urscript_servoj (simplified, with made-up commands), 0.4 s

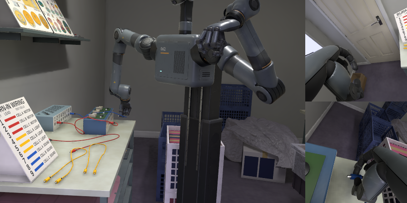R joints 49 112 -140 104 -133 27 13, -18 -613 853, 21 -12 -97, -86 -49 -12, 0, tips 15 36 107, 25 55 109, 6 45 63, -14 43 56. L joints -7 57 57 136 81 -99 13, 392 441 1299, 20 -2 -98, -97 11 -20, 10, tips 18 -28 107, 26 -65 109, 6 -44 75, -13 -40 67. Torso joints 769. Base. Camera 1229 1117 1307, -65 -74 -16, -75 66 4
right: servoj([0.8563, 1.9534, -2.4440, 1.8076, -2.3246, 0.4726, 0.2319])
right: rq_move(255)
right: set_thumb([0.015, 0.036, 0.107])
right: set_index([0.025, 0.055, 0.109])
right: set_middle([0.006, 0.045, 0.063])
right: set_ring([-0.014, 0.043, 0.056])
left: servoj([-0.1283, 0.9942, 0.9868, 2.3747, 1.4176, -1.7231, 0.2223])
left: rq_move(228)
left: set_thumb([0.018, -0.028, 0.107])
left: set_index([0.026, -0.065, 0.109])
left: set_middle([0.006, -0.044, 0.075])
left: set_ring([-0.013, -0.040, 0.067])
set_torso([0.769])
set_base([0.000, 0.000, 0.0000])

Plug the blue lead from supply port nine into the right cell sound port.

right: servoj([0.8540, 1.9480, -2.4266, 1.7316, -2.0683, 0.4441, -0.0392])
right: set_thumb([0.021, 0.057, 0.095])
right: set_index([0.023, 0.037, 0.095])
right: set_ring([-0.013, 0.043, 0.056])
left: set_thumb([0.017, -0.028, 0.107])
left: set_index([0.025, -0.065, 0.108])
left: set_middle([0.006, -0.044, 0.074])
left: set_ring([-0.013, -0.040, 0.066])
set_base([0.000, 0.000, -0.0001])
